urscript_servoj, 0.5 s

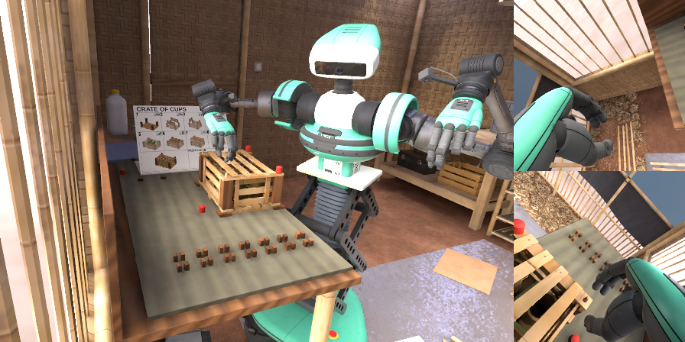R joints 83 69 -63 112 113 -74 -38, 437 -186 208, 0 2 -100, 19 98 2, 38, tips 15 20 124, 24 73 125, 6 73 126, -10 40 66, -21 39 60. L joints -3 79 53 120 86 -98 21, 388 407 334, 0 0 -100, -100 1 0, 25, tips 15 -27 125, 23 -67 125, 7 -66 126, -10 -40 66, -21 -39 59. Torso joints 241. Base. Camera 1166 537 512, -74 -59 -32, -64 76 8
servoj([1.4407, 1.2046, -1.1049, 1.9547, 1.9723, -1.2844, -0.6630]) # right
rq_move(155) # right
set_thumb([0.015, 0.020, 0.124]) # right
set_index([0.024, 0.073, 0.125]) # right
set_middle([0.006, 0.073, 0.126]) # right
set_ring([-0.010, 0.040, 0.066]) # right
set_little([-0.021, 0.039, 0.060]) # right
servoj([-0.0604, 1.3738, 0.9238, 2.0990, 1.4974, -1.7070, 0.3634]) # left
rq_move(190) # left
set_thumb([0.015, -0.027, 0.125]) # left
set_index([0.023, -0.067, 0.125]) # left
set_middle([0.007, -0.066, 0.126]) # left
set_ring([-0.010, -0.040, 0.066]) # left
set_little([-0.021, -0.039, 0.059]) # left
set_torso([0.241])
set_base([0.000, 0.000, 0.0000])

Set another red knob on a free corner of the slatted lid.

servoj([1.2857, 1.2076, -1.2423, 1.8123, 1.8152, -0.9979, -0.6826]) # right
set_ring([-0.010, 0.041, 0.065]) # right
set_little([-0.021, 0.039, 0.059]) # right
servoj([-0.0588, 1.3741, 0.9258, 2.0984, 1.4987, -1.7095, 0.3629]) # left
set_base([0.000, 0.000, 0.0003])
